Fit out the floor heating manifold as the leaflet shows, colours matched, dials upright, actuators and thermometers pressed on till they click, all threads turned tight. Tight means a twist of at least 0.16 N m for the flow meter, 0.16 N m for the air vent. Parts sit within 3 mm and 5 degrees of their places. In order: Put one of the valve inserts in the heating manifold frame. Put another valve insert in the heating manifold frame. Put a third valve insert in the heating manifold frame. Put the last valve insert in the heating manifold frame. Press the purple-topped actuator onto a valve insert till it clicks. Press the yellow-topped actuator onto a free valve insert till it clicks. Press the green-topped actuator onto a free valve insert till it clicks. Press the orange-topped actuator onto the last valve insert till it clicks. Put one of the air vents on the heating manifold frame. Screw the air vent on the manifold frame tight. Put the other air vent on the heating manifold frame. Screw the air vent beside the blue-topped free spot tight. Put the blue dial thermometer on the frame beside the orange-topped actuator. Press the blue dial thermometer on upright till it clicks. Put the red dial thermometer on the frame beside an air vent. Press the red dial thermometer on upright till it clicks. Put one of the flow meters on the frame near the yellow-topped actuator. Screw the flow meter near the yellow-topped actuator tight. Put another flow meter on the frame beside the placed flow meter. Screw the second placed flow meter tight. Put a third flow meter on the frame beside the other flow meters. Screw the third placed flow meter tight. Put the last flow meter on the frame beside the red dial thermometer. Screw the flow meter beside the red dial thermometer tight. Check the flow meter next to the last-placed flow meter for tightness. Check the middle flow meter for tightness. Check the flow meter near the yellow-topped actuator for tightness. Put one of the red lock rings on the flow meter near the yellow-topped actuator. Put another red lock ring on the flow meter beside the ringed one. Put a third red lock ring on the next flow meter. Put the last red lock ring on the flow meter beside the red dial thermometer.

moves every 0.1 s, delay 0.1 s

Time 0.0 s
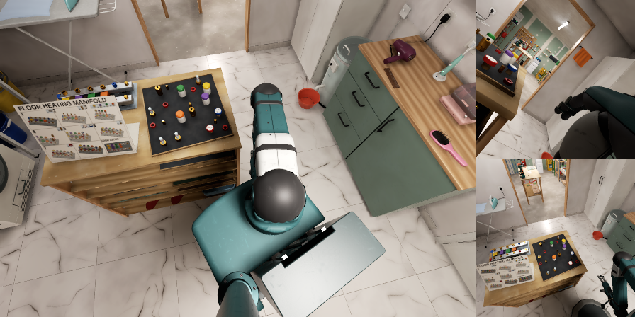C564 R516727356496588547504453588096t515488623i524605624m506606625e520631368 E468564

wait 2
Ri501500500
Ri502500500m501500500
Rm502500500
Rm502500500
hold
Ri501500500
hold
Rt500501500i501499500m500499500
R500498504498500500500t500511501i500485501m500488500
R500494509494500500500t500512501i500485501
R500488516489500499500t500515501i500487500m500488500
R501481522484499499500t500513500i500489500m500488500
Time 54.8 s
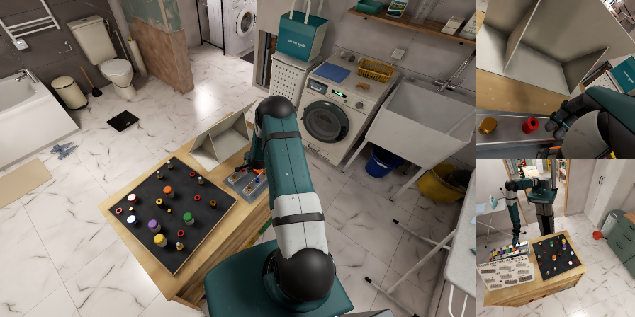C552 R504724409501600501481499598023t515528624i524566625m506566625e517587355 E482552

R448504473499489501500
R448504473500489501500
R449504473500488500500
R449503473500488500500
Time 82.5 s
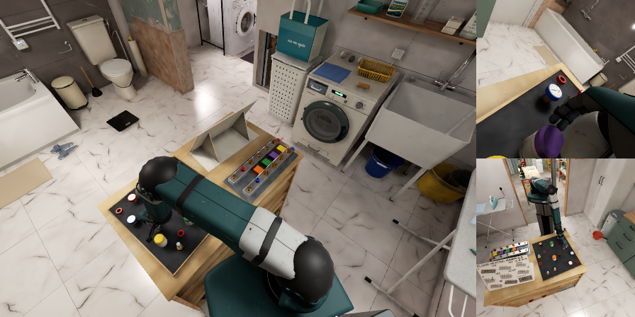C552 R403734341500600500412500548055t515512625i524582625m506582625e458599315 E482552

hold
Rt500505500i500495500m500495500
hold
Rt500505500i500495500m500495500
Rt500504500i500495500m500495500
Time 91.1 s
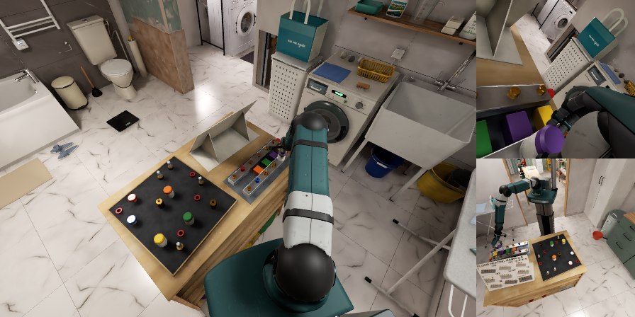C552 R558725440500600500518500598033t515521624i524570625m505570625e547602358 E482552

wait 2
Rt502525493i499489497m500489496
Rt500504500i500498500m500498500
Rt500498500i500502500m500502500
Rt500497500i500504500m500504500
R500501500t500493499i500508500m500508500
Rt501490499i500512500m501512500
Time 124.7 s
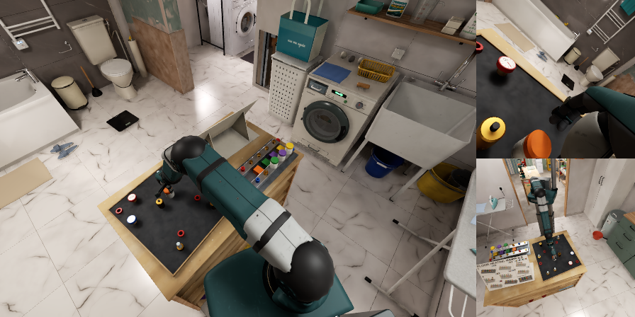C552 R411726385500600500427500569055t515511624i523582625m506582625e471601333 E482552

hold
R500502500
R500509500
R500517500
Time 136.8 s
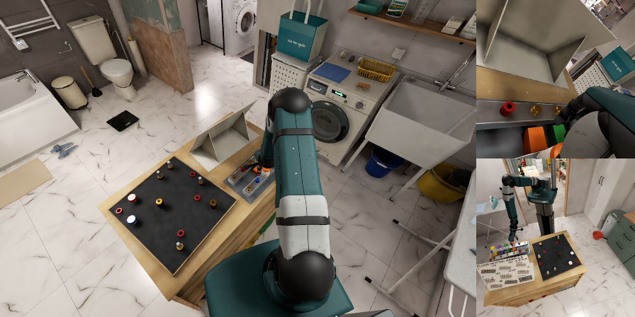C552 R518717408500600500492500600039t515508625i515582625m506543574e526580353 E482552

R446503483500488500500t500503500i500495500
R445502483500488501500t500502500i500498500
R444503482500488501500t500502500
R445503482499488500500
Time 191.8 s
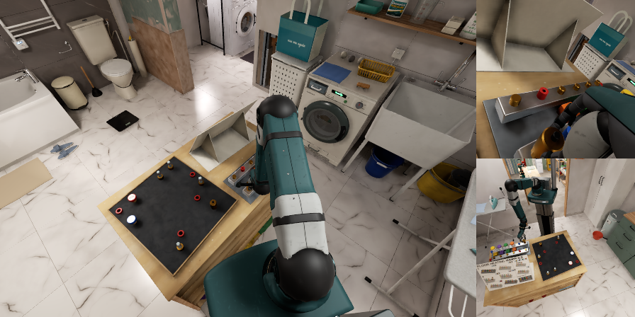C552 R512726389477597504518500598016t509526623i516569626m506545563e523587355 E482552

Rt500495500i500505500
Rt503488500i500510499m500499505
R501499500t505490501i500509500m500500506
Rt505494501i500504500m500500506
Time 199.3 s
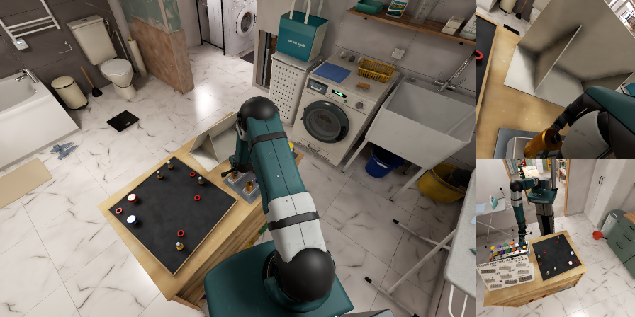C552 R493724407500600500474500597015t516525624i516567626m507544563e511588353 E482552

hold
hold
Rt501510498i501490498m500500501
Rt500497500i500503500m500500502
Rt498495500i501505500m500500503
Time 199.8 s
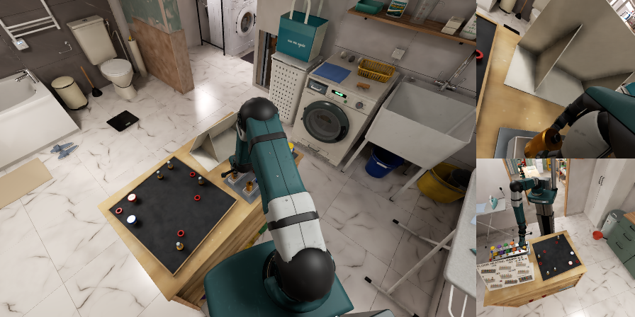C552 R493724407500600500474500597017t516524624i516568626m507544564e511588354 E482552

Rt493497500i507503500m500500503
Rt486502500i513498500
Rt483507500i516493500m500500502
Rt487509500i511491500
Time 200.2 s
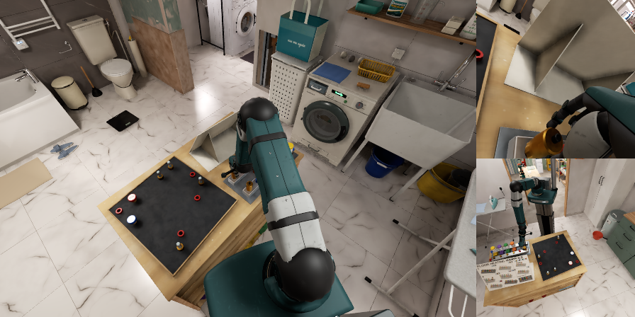C552 R493724407500600500474500597018t503523625i528568626m506544567e511588353 E482552

Rt497511500i503490499m500500502
Rt508515499i495486497
Rt513517498i491484495
Rt515510499i492487496
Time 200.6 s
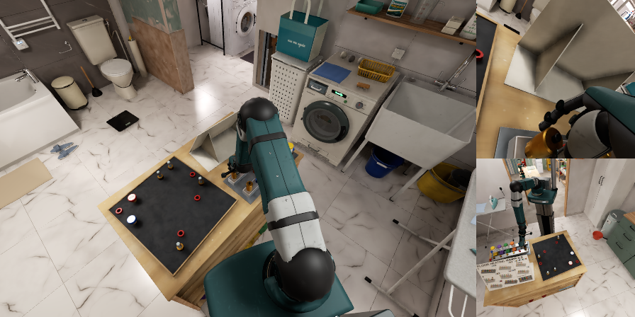C552 R493724407500600500474500597004t499533625i532559625m506544569e511588353 E482552

Rm500500501
Rt515510498i492488495
Rt515511497i491488494
Rt516513496i491487494
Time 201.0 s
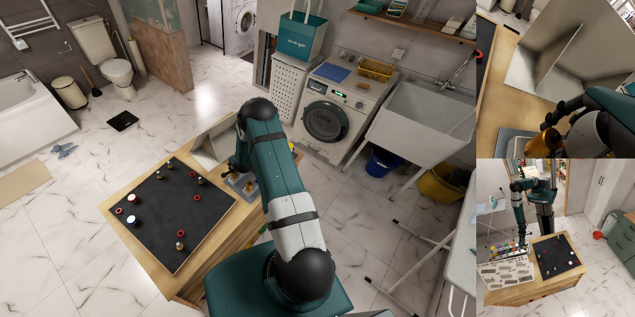C552 R493724407500600500474500597010t504528625i527562626m506544569e511588353 E482552

Ri491487494
Rt515516495
Rt514517495i494484495
hold
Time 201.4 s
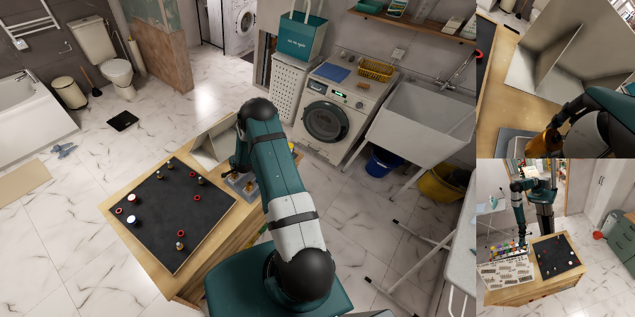C552 R493724407500600500474500597015t513525625i517566626m506544569e511588353 E482552

Rt506500500i496501500
Rt503497500i498504500
Rt501496500i499505500
Rt496497499i504503499
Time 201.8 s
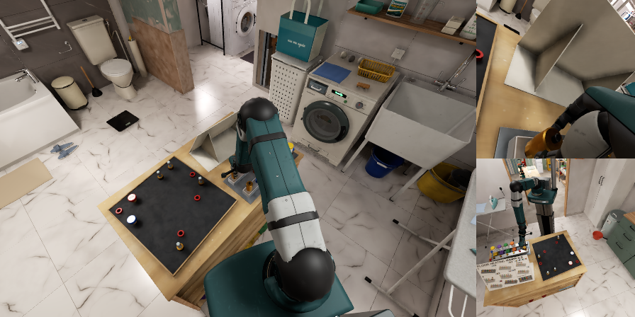C552 R493724407500600500474500597020t517522625i514570626m507544569e511588354 E482552

Rt488500500i512499500
Rt482505500i517494500
Rt483509500i515492500
Rt492511499i507491499
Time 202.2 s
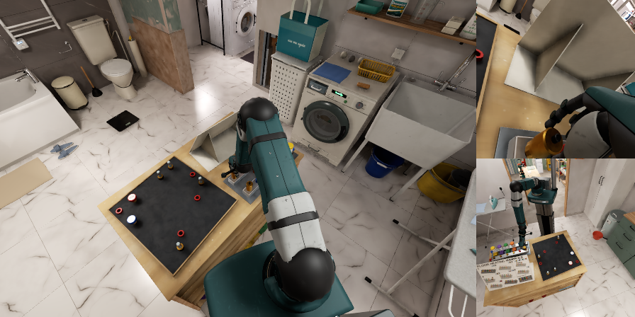C552 R493724407500600500474500597013t498526625i532565626m507544569e511588354 E482552

Rt504514499i498488498
Rt512516498i492484496
Rt515511499i492487496
hold
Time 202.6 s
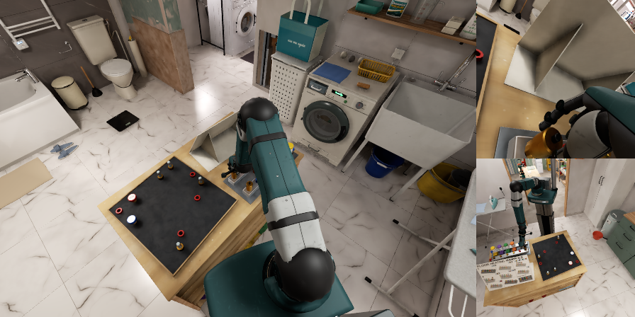C552 R493724407500600500475500597005t500532624i532560626m507544569e511588354 E482552

Rt514510499i491488495
Rt514511498
Rt515512497i491487495
Rt516514496i492486494
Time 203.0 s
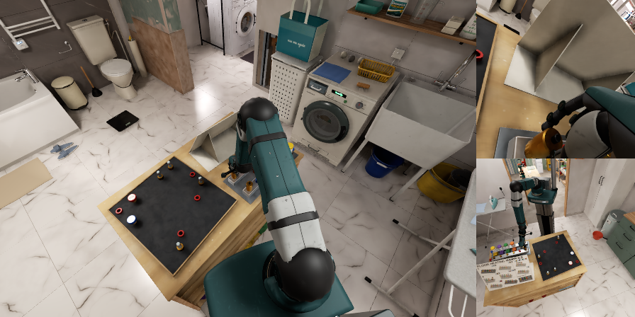C552 R493724407500600500474500597010t503528625i527563626m507544569e511588353 E482552

Rt516515495i492486494
Rt515517495i494485494
Ri496483495
Rt505500500i496500500
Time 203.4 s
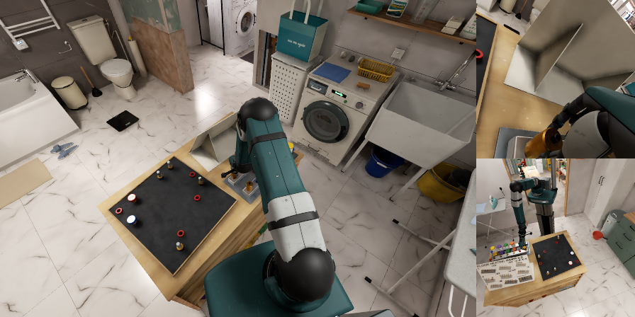C552 R493724407500600500474500597015t514525625i517566626m507544569e511588353 E482552

Rt503498499i497503500
Rt502496499i499504499
Rt499497499i501503499
Rt492499500i509501500
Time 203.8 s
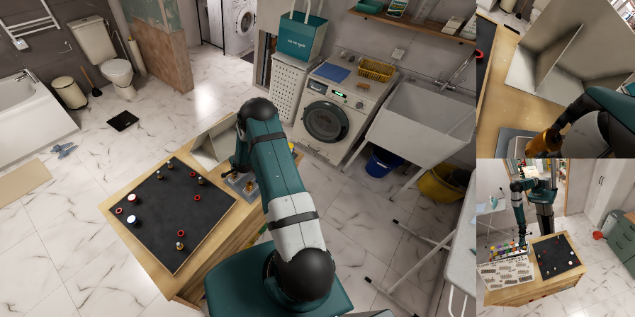C552 R493724407500600500474500597021t517522624i515570625m507544569e511588353 E482552

Rt484503500i515497500
R500500500t482508500i518492500
Rt488510500i511491500
Rt499512500i502489499
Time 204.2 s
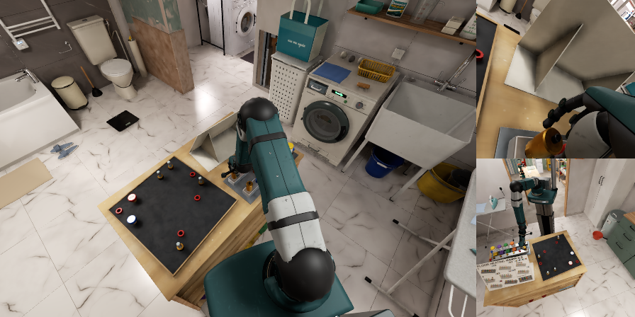C552 R493724407500600500474500597013t498527624i533565626m507544569e511588353 E482552

Rt509515499i493485497
Rt512516498i490483495
Rt514510499i492488496
Rt514510499i492488495
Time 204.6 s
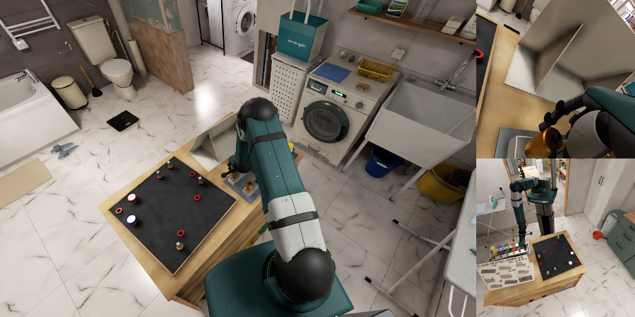C552 R493724407500600500474500597005t500532624i531559626m507544569e511588354 E482552

Rt515510498i491488495
Rt515512497
Rt515513496i491487494
Rt515515495i492486494
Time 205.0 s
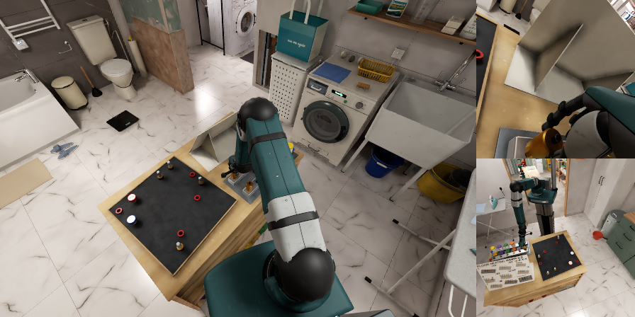C552 R493724407500600500474500597011t505527625i526563626m507544569e511588353 E482552

Rt515516495i493486494
Rt513518495i494484495
Rt511519495i497483495
Rt505499500i497502500
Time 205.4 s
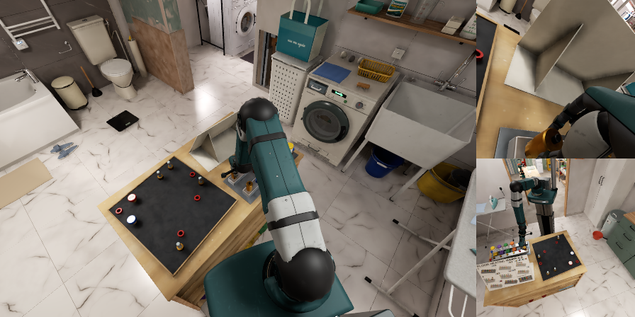C552 R493724407500600500474500597016t515525625i515567626m507544569e511588353 E482552

Rt502496500i499504500
Rt500496500i500504500
Rt494497500i506502500
Rt486501500i513499500
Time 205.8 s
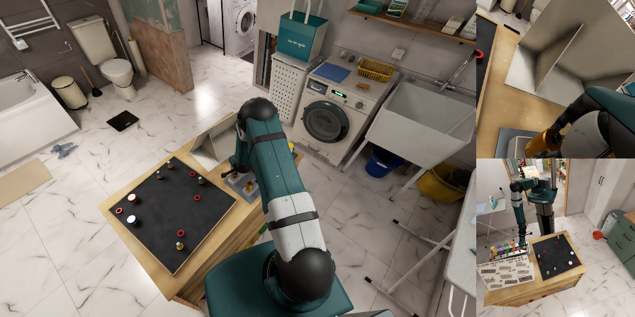C552 R493724407500600500474500597022t514521625i518571626m507544570e511588354 E482552

Rt481506500i517494500
Rt484509499i514492499
Rt494511499i505490499
Rt506514499i497487497
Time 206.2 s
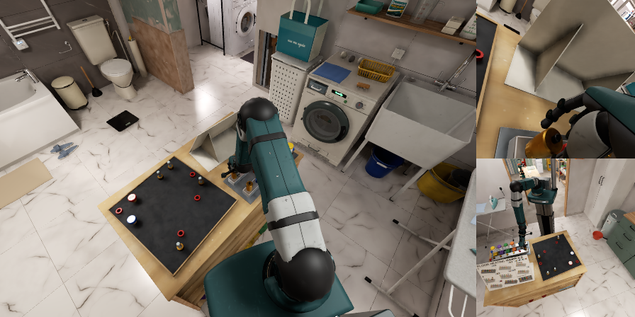C552 R493724407500600500474500597010t497528624i533563626m507544570e511588353 E482552

Rt512516499i491483496
Rt514510499i492487496
Rt513508499
Rt514508498i492489495
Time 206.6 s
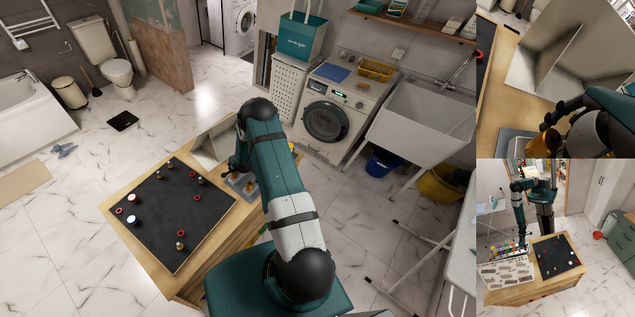C552 R493724407500600500474500597005t502532625i530560626m507544570e511588353 E482552

Rt514510498i491488495
Rt515511497
Rt515513496i492487494
Rt515515495i493486494
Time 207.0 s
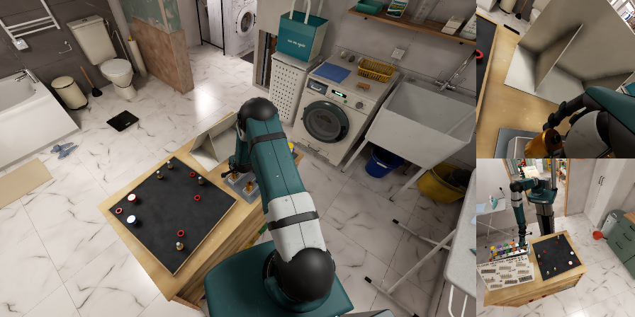C552 R493724407500600500474500597012t507527625i524564626m507544570e511588353 E482552

Ri494485494
Rt512518495i496484495
Rt505500500i495501500
Rt504497500i497503500
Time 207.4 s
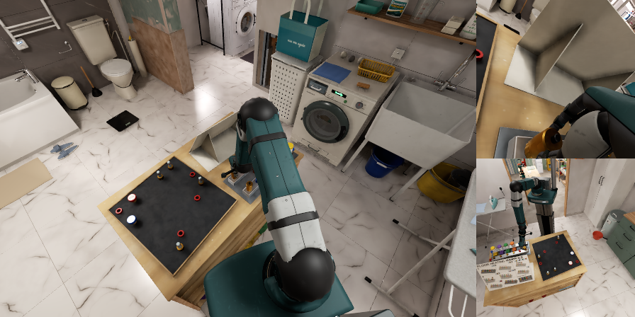C552 R493724407500600500474500597017t516524625i515568626m507544570e511588353 E482552

Rt502495500i498504500
Rt498497499i503503499
Rt489499500i510500500
Rt483505500i517496500
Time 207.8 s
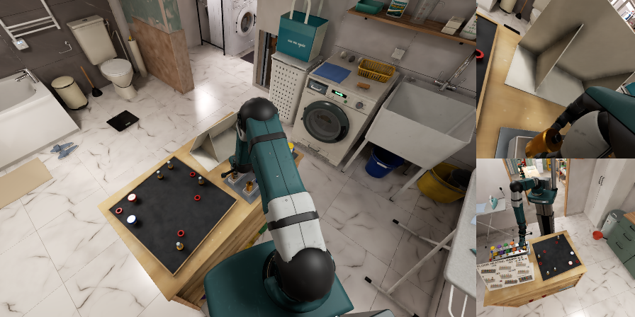C552 R493724407500600500474500597021t511521625i521570626m507544570e511588353 E482552

Rt482509500i516492500
Rt490510500i509491500
Rt501513499i500488498
Rt511516498i493484496
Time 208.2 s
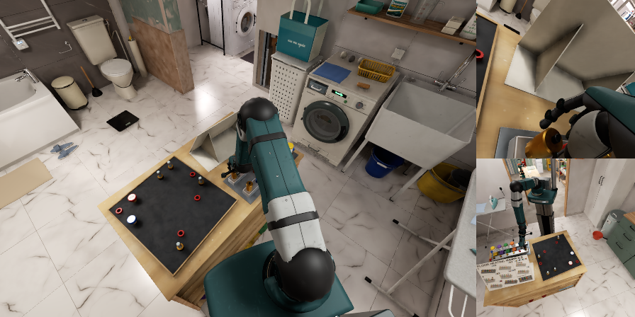C552 R493724407500600500474500597007t498530625i533561626m507544570e511588353 E482552

Rt513516498i491484495
R500500500t515510499i492488496
Ri491488496
Rt515510498i491488495
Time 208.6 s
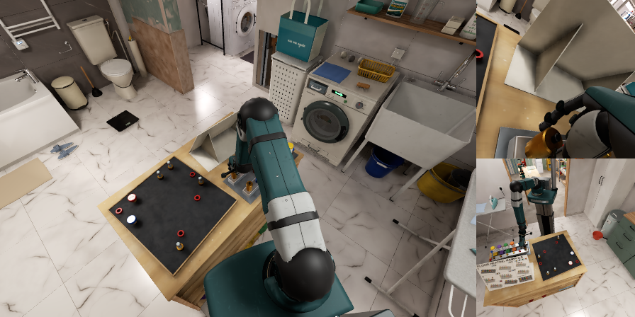C552 R493724407500600500475500597007t501530625i530560626m507544570e511588354 E482552

Rt515512497i491488494
Rt516514496i492487494
Rt516515495i492486494
Rt515516495i493485495
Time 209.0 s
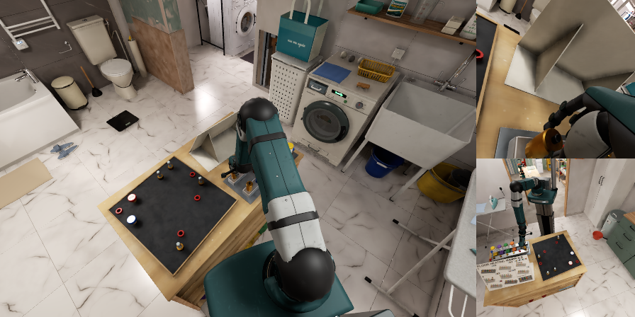C552 R493724407500600500474500597013t507526625i523565626m507544570e511588353 E482552

Rt514518495
Ri498483495
Rt504499500i497502500
Rt502496499i498505499
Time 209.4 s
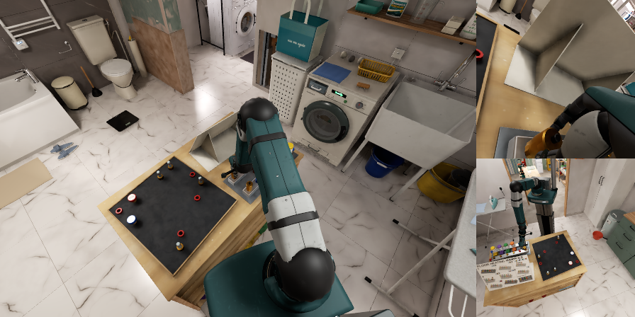C552 R493724407500600500474500597017t517524625i515568626m507544570e511588353 E482552

Rt499496499i500504499
R500500500t493498500i507502500
Rt485502500i514497500
Rt481507500i517493500
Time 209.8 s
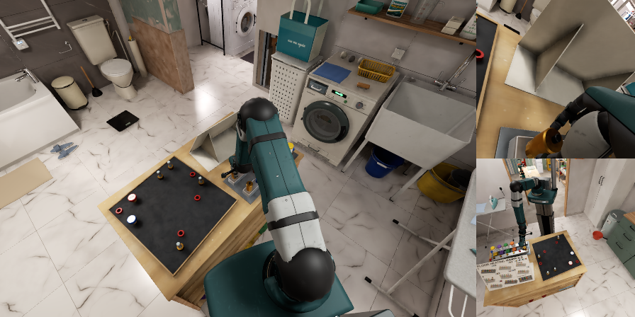C552 R493724407500600500474500597021t510521625i521571626m507544570e511588354 E482552

Rt486510500i512491500
Rt497511500i504490500
Rt508515499i495486497
Rt513517498i491483495
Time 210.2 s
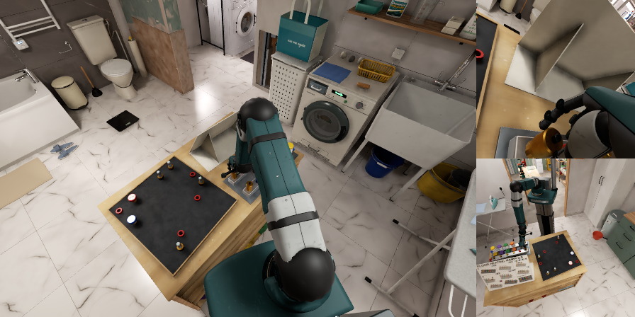C552 R493725407500600500474500597005t499532625i532560626m507544570e511588354 E482552

Rt514510499i492487496
Rt514510499i492488496
Rt515510498i491488495
Rt515511497i491488494
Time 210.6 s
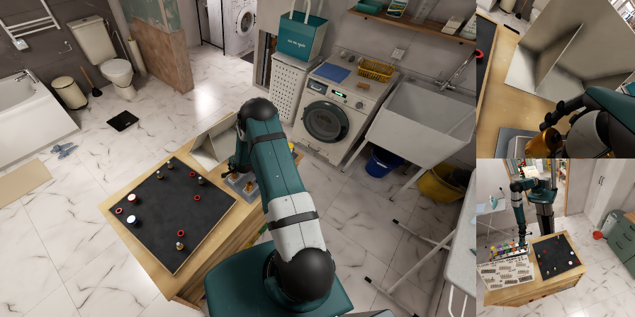C552 R493724407500600500474500597008t502530625i530561626m507544570e511588353 E482552

Rt515513496i491487494
Rt515515495i492486494
Rt515516495i493485494
Ri494484495
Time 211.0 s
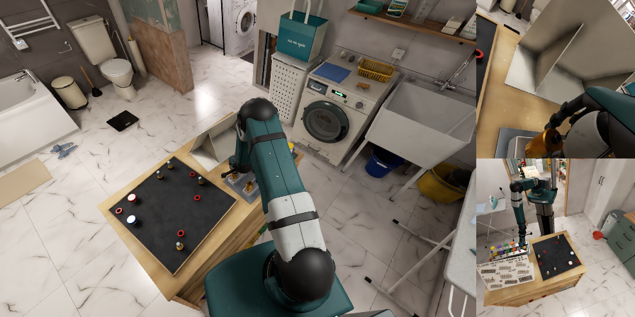C552 R493725407500600500474500597015t511525625i519566626m507544570e511588353 E482552

Rt511519495
Rt505500500i497501500
Rt502497500i499504500
Rt501496499i500504499
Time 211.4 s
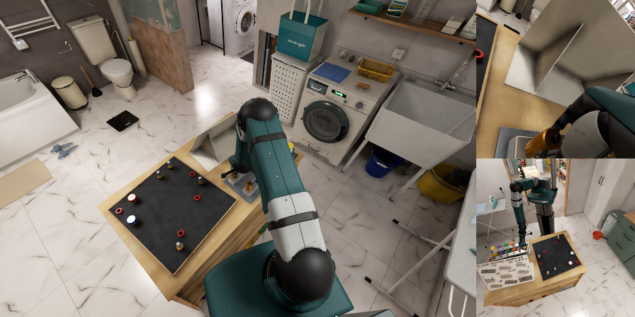C552 R493725407500600500474500597019t517523625i514569626m507544570e511588354 E482552

R500500500t495497499i504503499
Rt488500500i512499500
Rt482505500i517495500
Rt483509500i515492500
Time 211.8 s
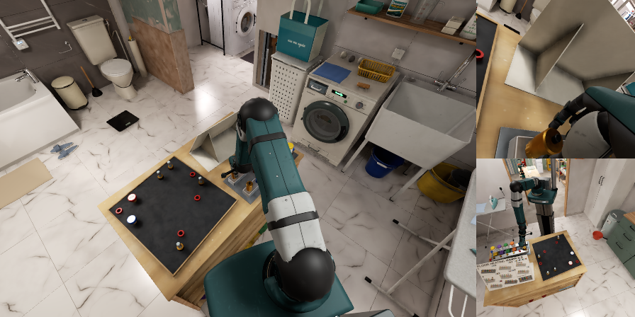C552 R493725407500600500474500597020t506522625i526569626m507544570e511588354 E482552

Rt492510500i507491500
Rt503513499i498487498
Rt512516499i492484496
Rt515511499i492487496
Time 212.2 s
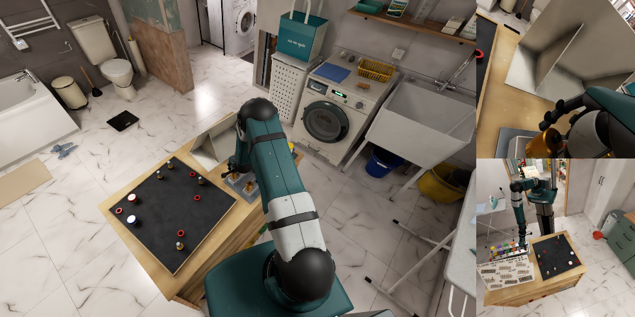C552 R493725407500600500474500597005t500532625i532559625m507544570e511588354 E482552

Ri492488496
Rt515510498i492488495
Ri491488495
Rt515513496
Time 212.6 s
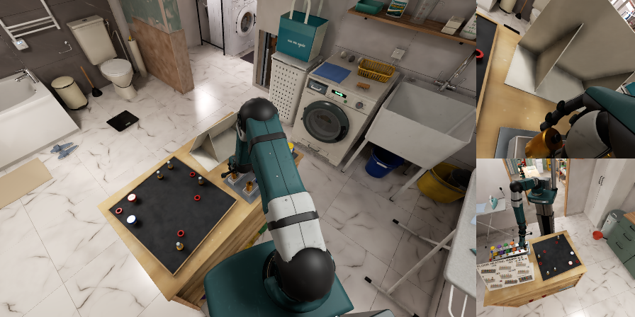C552 R493725407500600500474500597010t504528625i528562626m507544570e511588353 E482552

Rt515514496i491487494
Rt515516495i493486494
Rt514517495i493485494
hold
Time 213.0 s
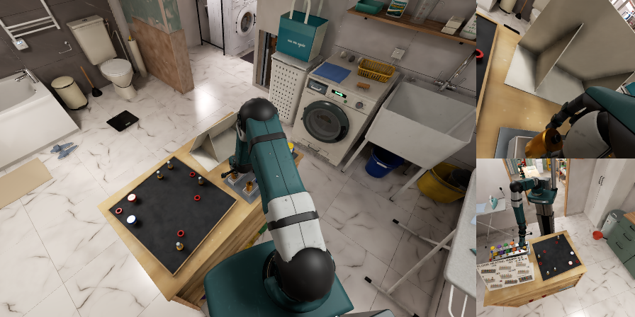C552 R493725407500600500474500597015t513525625i518566626m507544570e511588353 E482552

Rt505500500i495501500
Rt503498499i498503500
Rt502496499i499505500
Rt499497500i502503500
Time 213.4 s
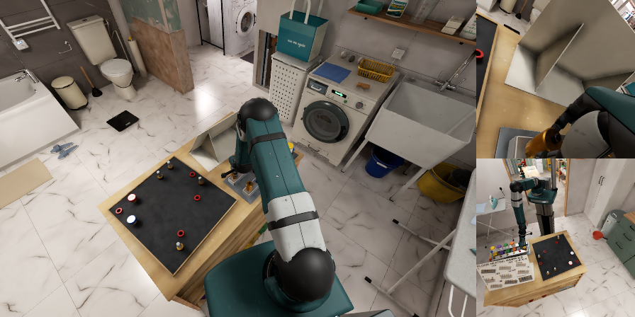C552 R493725407500600500474500597019t517523624i515569626m507544570e511588354 E482552

Rt491499500i508501500
Rt484503500i515496500
Rt481508500i517492500
Rt488510500i511491500
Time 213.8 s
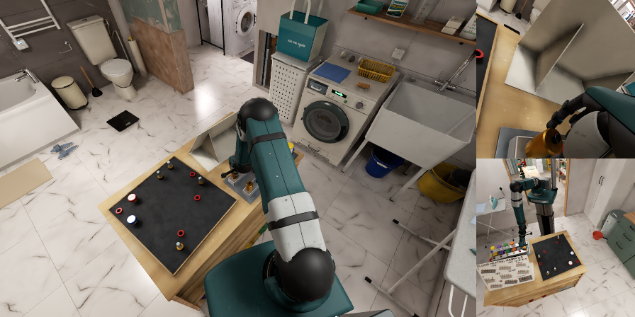C552 R493725407500600500474500597015t499525625i531566626m507544570e511588354 E482552

Rt499512500i502489499
Rt509516499i493485497
Rt513516498i491484495
Rt515511499i492488496
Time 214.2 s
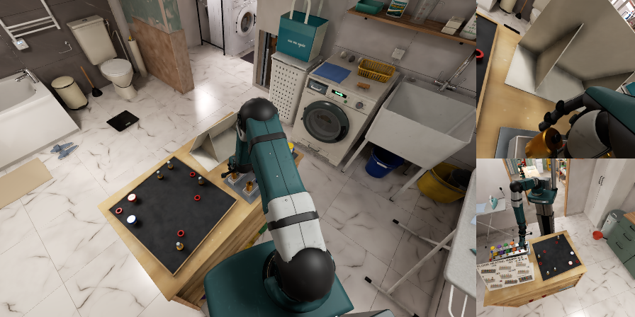C552 R493725407500600500474500597005t499532625i531559626m507544570e511588354 E482552

Ri492488495
Rt515510498i491488495
Rt515512497
Rt516513496i492487494
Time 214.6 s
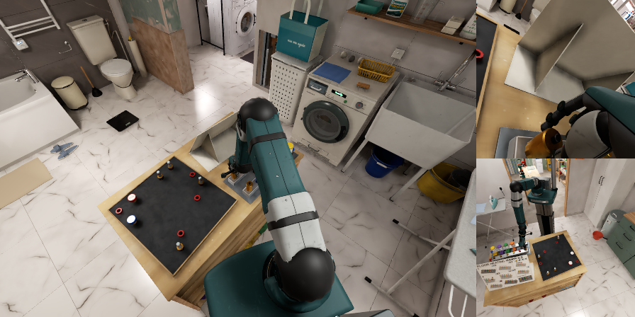C552 R493725407500600500474500597011t504528625i527562626m507544570e511588353 E482552

Rt515515495i492486494
Rt515516495i492486494
Rt513518495
Rt512519495i498483495
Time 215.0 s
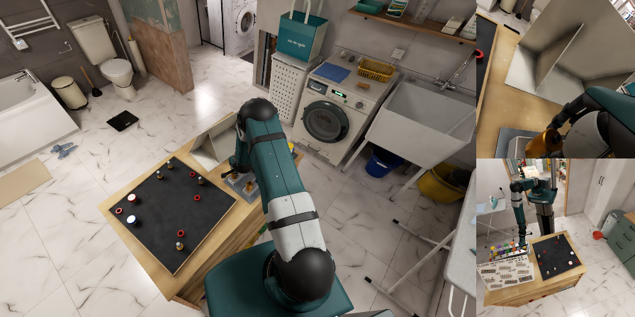C552 R493725407500600500474500597016t513525625i516566626m507544570e511588353 E482552

Rt505499500i498501500
Rt503496499i498504500
R500500500t500496499i499504499
Rt494498500i505502500
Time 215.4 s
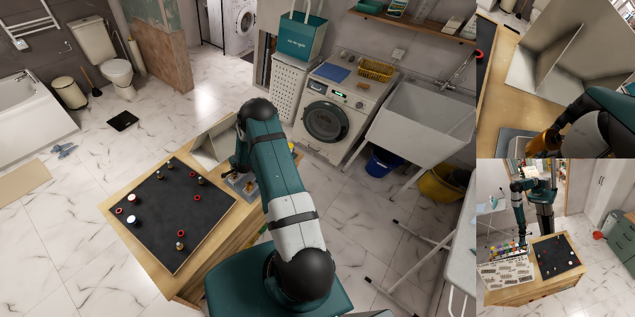C552 R493725407500600500474500597020t517522624i515570626m507544570e511588354 E482552

Rt486501500i513499500
Rt482507500i518494500
Rt484509500i514492500
Rt494511500i505490499
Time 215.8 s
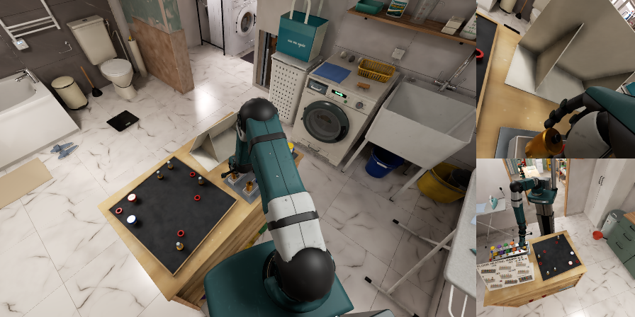C552 R493725407500600500474500597014t499526625i532566626m507544570e511588354 E482552

Rt506514499i496486497
Rt513517498i491483495
Rt515511499i492487496
hold
